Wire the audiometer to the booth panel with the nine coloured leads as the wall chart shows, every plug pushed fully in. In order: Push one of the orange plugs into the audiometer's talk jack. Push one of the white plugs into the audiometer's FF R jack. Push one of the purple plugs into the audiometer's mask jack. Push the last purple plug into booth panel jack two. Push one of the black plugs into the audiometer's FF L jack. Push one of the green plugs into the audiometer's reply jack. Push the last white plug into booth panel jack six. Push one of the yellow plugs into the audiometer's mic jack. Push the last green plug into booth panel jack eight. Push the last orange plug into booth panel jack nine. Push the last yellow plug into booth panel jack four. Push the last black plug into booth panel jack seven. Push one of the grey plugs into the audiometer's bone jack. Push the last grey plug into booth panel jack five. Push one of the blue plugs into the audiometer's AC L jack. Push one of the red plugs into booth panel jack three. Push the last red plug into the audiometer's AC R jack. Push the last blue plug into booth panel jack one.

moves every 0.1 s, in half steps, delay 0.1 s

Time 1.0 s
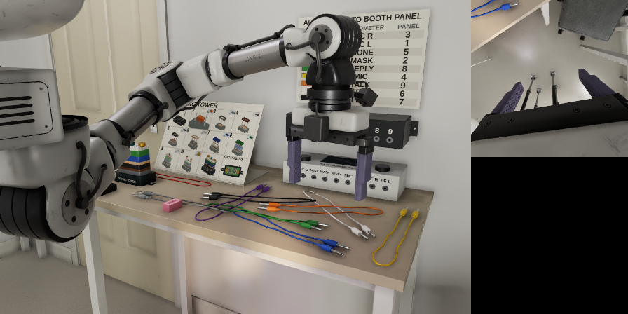C515 R535551402500600501571501429110e467512456

hold
R500494500
R500480500e500482500
R500464500e500464500
R500454500e500454500
R500456500e500456500
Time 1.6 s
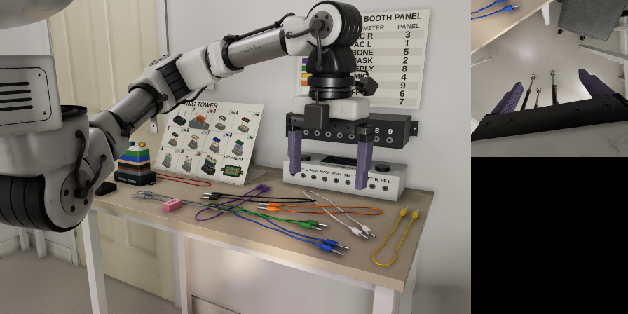C515 R535545402500600501571501429110e467508456

R500464500e500460500
R500482500e499478502
hold
hold
hold
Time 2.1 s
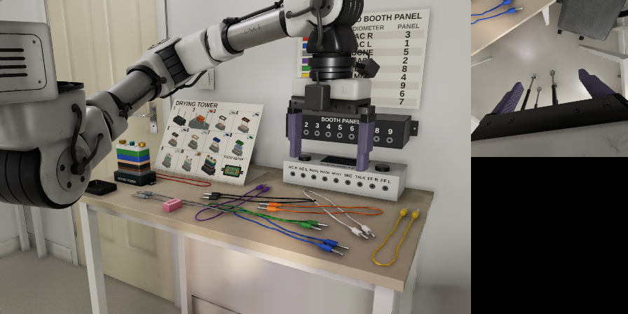C515 R535540402500600501571501429110e467501456

hold
hold
B504501502
B513504506
B524509510
B535513515
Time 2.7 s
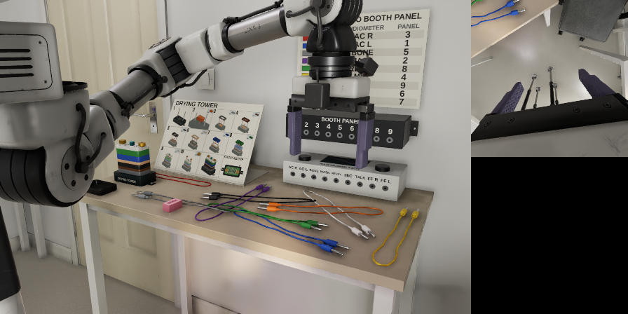C515 R536539406500600501572501430110e467501459

B544516519
B552518522
B557520524
B561522526
B563523527
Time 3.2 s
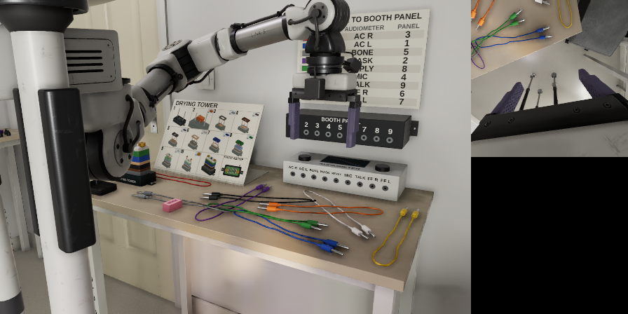C515 R542540442499600501577501436110e469501487

B563523528
B560522527
B556520525
B551518522
B544516519
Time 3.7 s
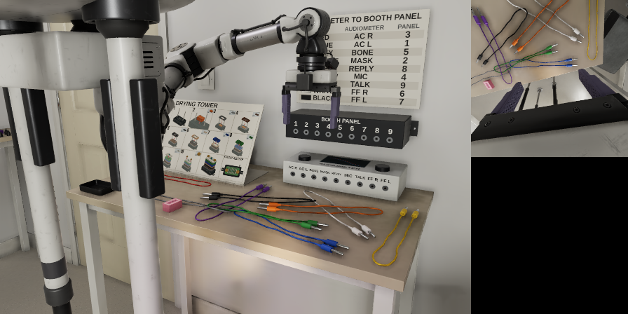C515 R544540492499600500583501444110e467501532

B535512515
B524508510
B513505506
hold
hold
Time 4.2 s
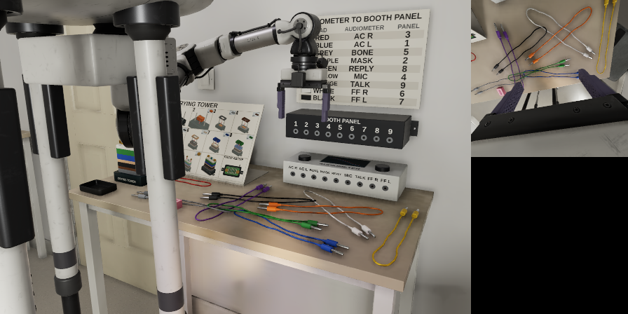C515 R544540508499600500585501447110e465501545

hold
hold
hold
hold
hold
R500504500500510500460
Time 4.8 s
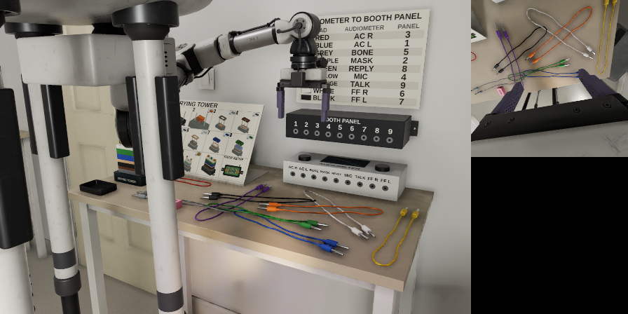C515 R544540507499600500585501447110e465501545

R499508502501524498460
R496512505501544496460
R494518507503562497460e493528511
R494522507503572497460e484504504
R496522507503574497460e482508505
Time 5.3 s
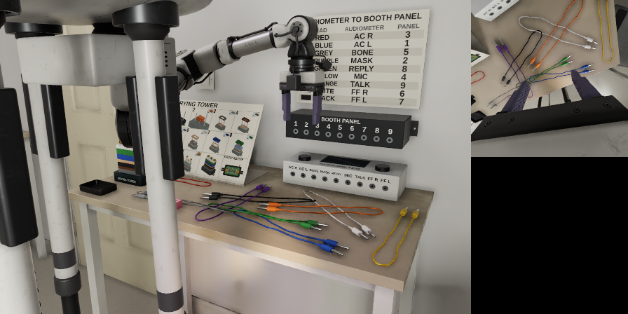C515 R543542508502600501565500424076e464506547

R494524507503576497460e487530511
R494528507502576494460e481526509
R493532509502576494460e471516509
R492532508500576494500e475530510
R492534508500576494467e480550513
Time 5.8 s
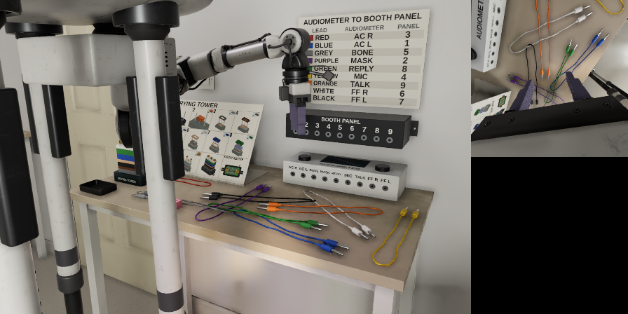C515 R541549510506600500501500400056e459510549

R491536510498576493500e478556513
R492538508498578493500
R490538508498578493500
R490538508495576495500
R487540509495576496500e489556503
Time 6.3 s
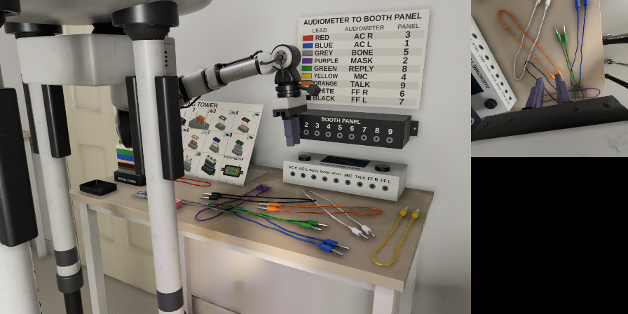C515 R539559512510599492436500423023e454525551

R487540509495576496500e489550501
R487538509495576496500e483522502
R485538508492578498500e490504499
R485538508494578498500e494510500
R485540508494576500500e500500500
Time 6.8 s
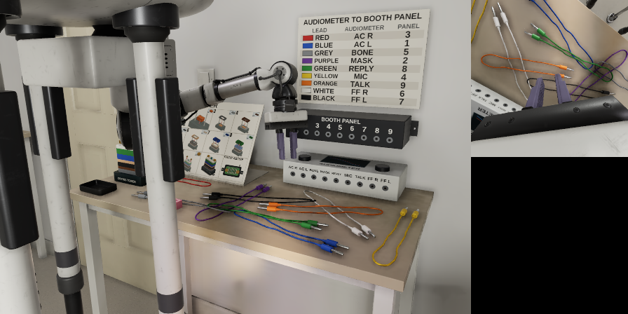C515 R535569514503598481401500484023e451534552

R485540510494576500500e506496500
R485534510494578500500e510474501
R485536510495578503500e516482500
R487530511497576503500
R487530511497576503500e519474499
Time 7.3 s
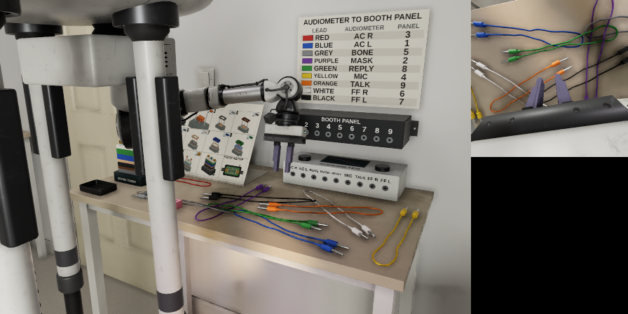C515 R531579517487597478415500552023e453532552

R489528511497576503500e521456498
R489526511499578504500e524454496
R490528512499578504500e521480498
R490528514499576504500e521496498
R490528512499568504500e517508498
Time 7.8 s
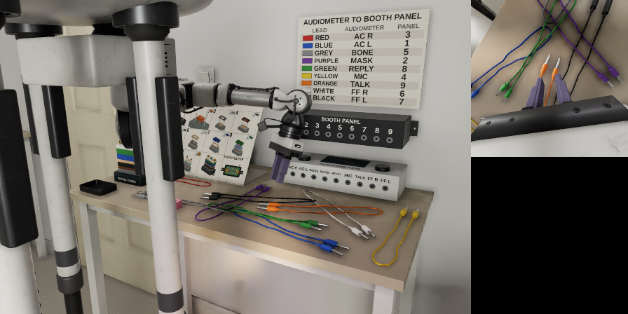C515 R528587520472595491469499595023e459525551

R492526512501558504500e508506500
R496520507499540502500
R497514503499522502500
R499508502500510500500
hold
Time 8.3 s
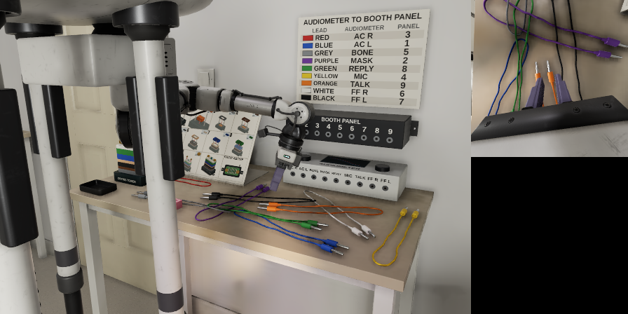C515 R526593522468595504514500599023e461527551

R500500500
hold
hold
R500508500
R502520499500498500500
R502534499
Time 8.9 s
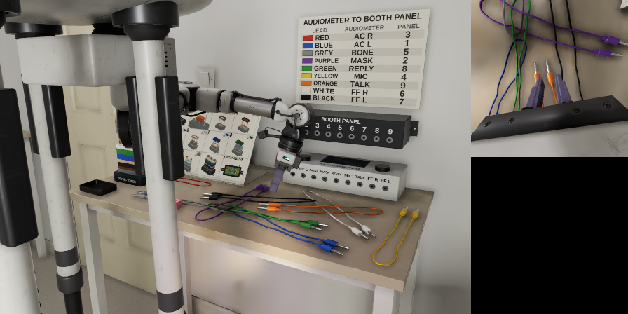C515 R526595522468595505515500599023e462528551

R502544499500498500500
R502544501e506518500
R500538500500498500500
R500524500
R500516500
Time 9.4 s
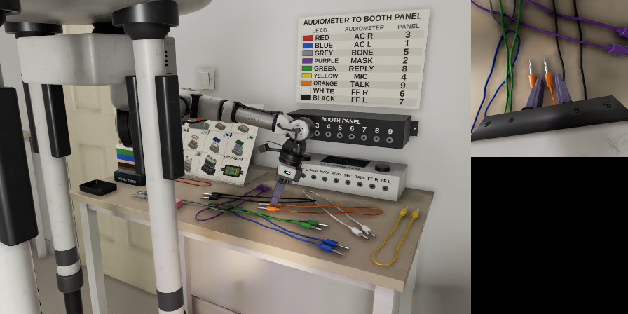C515 R527605522468595504513500599023e463532551

hold
hold
R501500498500500500477
hold
R500500500
hold
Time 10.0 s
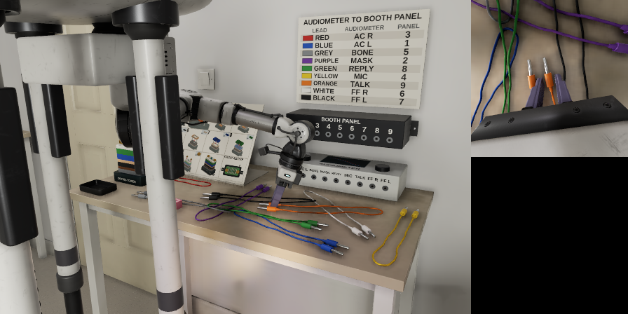C515 R527606522468595504513500599019e463534551

hold
hold
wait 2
R500488500
R501474498500498500500
R504462499500488500500
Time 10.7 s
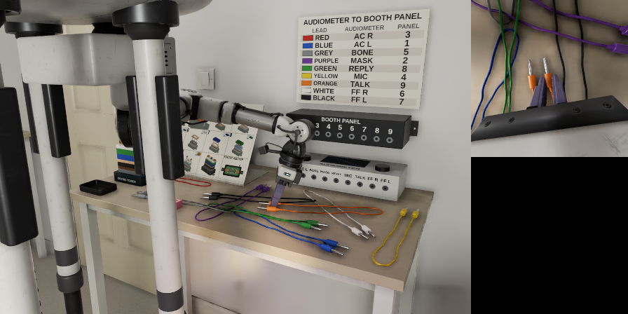C515 R527604522468595504513500599012e463533551

R509458498500474500500
R518468497500454500500
R525482492499436502500
R529490491499426502500e508500500
R531494492500422500500e502498501
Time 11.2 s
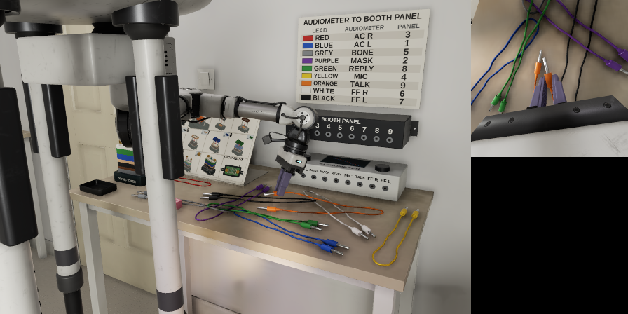C515 R531596521468594491474500597012e464532551

R531494492501420498500e496502501
R533496493500420500500e491506502
R536496496500420500500e491506502
R539498494500420500500e485508502
R541498495500418500500e485510502
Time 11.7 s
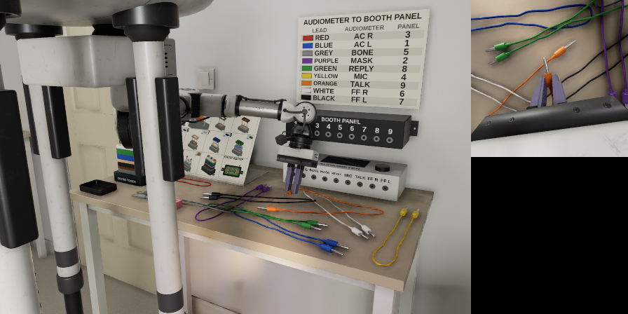C515 R540595519482595473416499554012e463533551

R543498495500418500500e489506501
R545502496498420499500e489504501
R546500498501420498500e489498501
R546500498501420498500e491490502
R546500498500420500500e498488501
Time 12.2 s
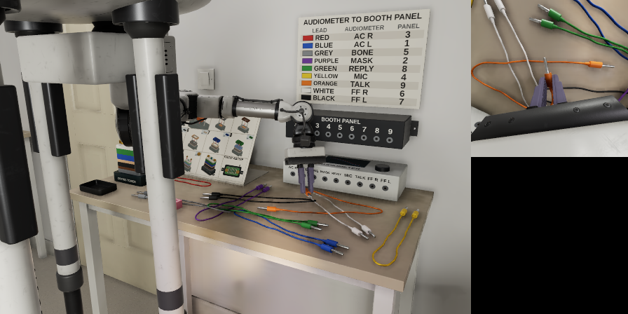C515 R552595518505595468401500483012e460534551

R546500500500420500500e502488501
R546500500500420500500e506486500
R543500502501420498500e513478497
R543500502501420498500e518472497
R543500503498418499500e522474496
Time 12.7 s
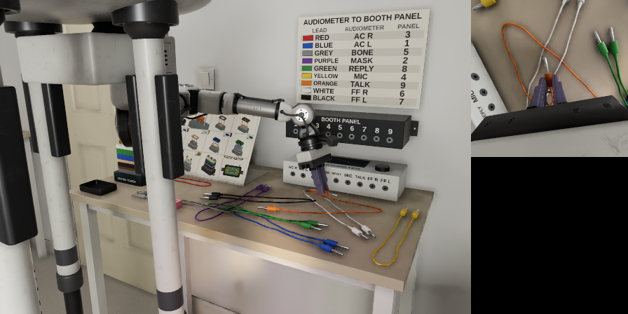C515 R564596518526595480439500421012e462530551

R543498503498418499500e531474494
R541502503500420500500e544476489
R538500504500420500500e549476487
R538500506500418500500e554482484
R536500506500418500500e559488481
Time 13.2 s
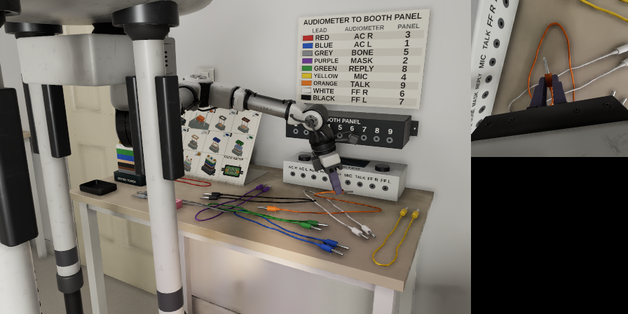C515 R575596520533595503508500400012e471523549

R533500507500420500500e560490479
R530500510501420498500e558490477
R530500512501422498500e559498475
R529504514500430500500e557506474
R527508522500448500500e543506479
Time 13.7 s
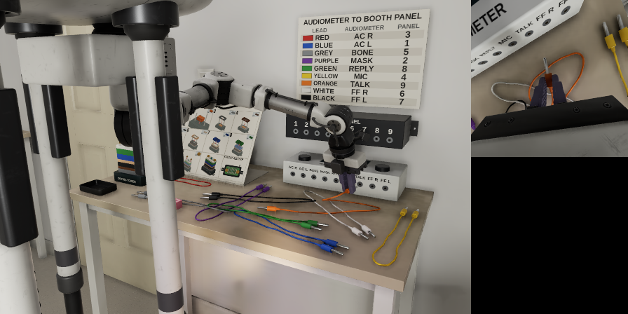C515 R584596522523594524572500431012e487521543

R525510530500468500500
R519506528500484500500
R514504518
R508502508
hold
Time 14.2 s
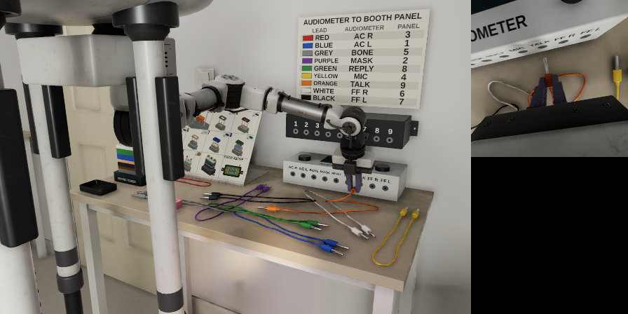C515 R589598528517594528585500448012e495523540

R500500500
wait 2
R501500502
R504500507
R506502508
R506502508
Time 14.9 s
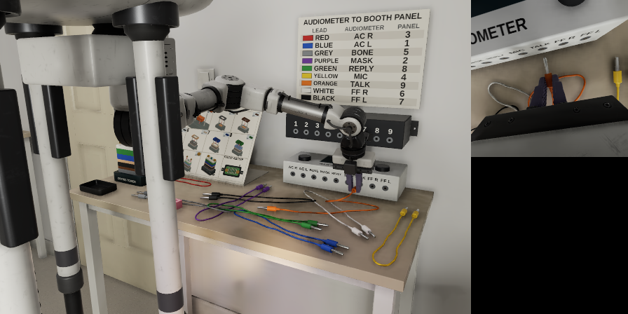C515 R589598529517594528585500447012e495524539

R506500510
R506500510
R506500510
R508500510
R508500510
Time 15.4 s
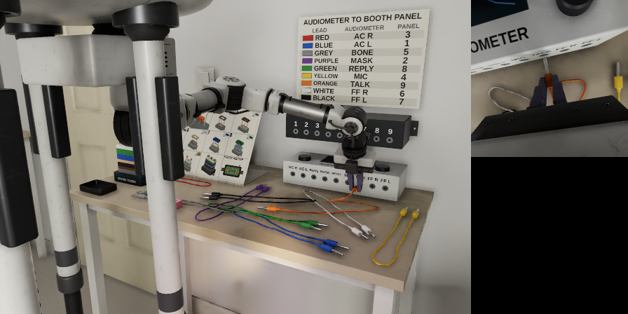C515 R591598532517594528585500447012e496524539

R506500510
R506500510
R508500510
R506500510
R508500510
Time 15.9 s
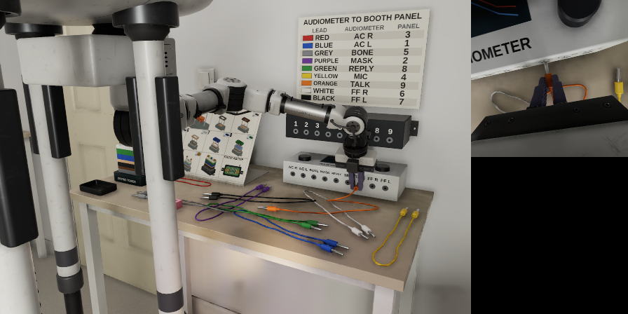C515 R592598534517594528585501448012e497525539

R507500512e502498499
R509500513e501492498
R507500512
R509500513
R510500515
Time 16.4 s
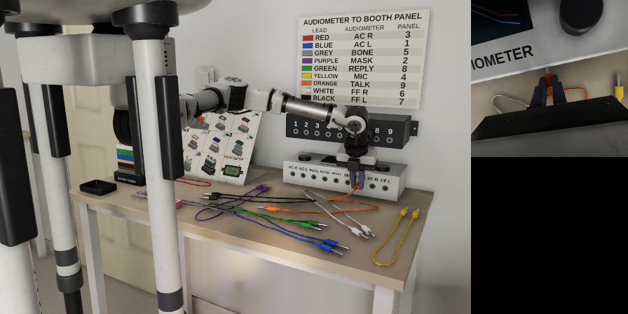C515 R593598536517595528585501447012e497525538

R512500518
R513500520503502497500
R512500518
R508500515
R508500510
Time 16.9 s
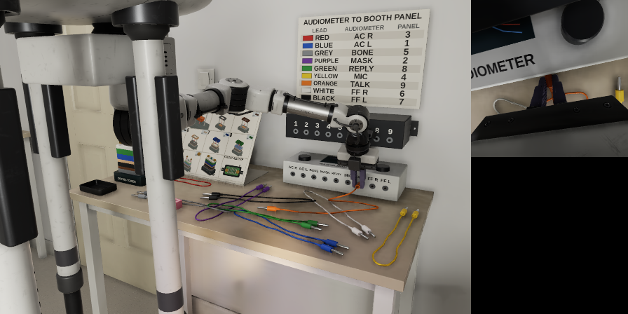C515 R595598539517595528585501447012e498526538

hold
hold
R503500505503500497511
R500500500
R500500500501500498500
hold
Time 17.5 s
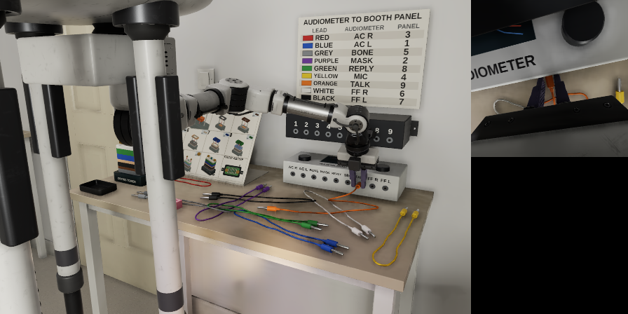C515 R595598539517594528585500447024e498525538

hold
hold
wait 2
R497492495
R494482490500502500500
R489472478500508500500
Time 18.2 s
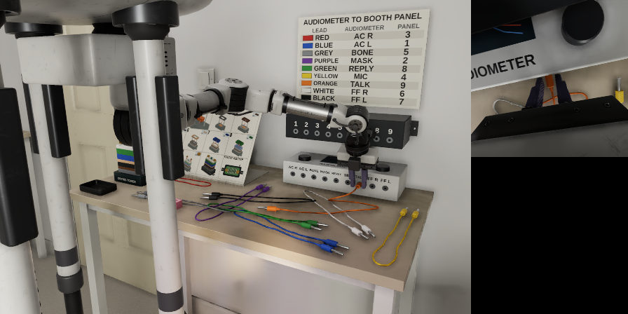C515 R595597538518594528585500447023e498525538

R482468466500518500500
R475476447500536500500e469476514
R473488432502554501500e467480516
R473496424502566501500e467490516
R476500423500570500500e469502516
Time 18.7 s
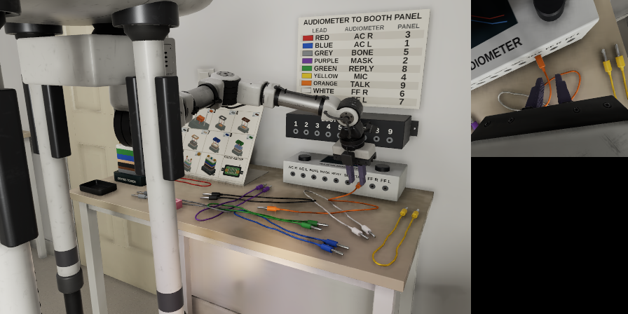C515 R590591527524594523569500427023e491520541

R478502423500574500500e471508515
R481502426500576500500e476508512
R481502426500574500500e483508508
R479502426498574499500e488514507
R479502426498576499500e495520505
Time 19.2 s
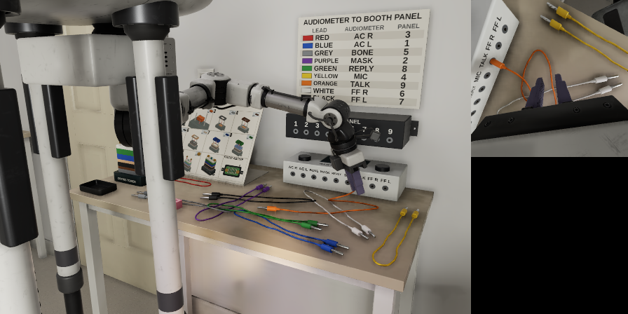C515 R584591507534594503508501400023e485521544

R478500428500576500500e499518502
R478500430500576500500e504518499
R479502434500574500500e509522498
R479502440500574500500e516528496
R481502443500574500500
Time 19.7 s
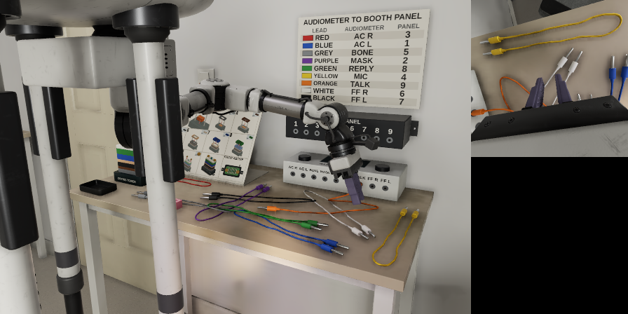C515 R579592488528594480442500418023e485526545

R482506452500568500500
R484510460500558500500e524518490
R490508475498540499500e517508492
R495506486500522500500
R498504493500510500500
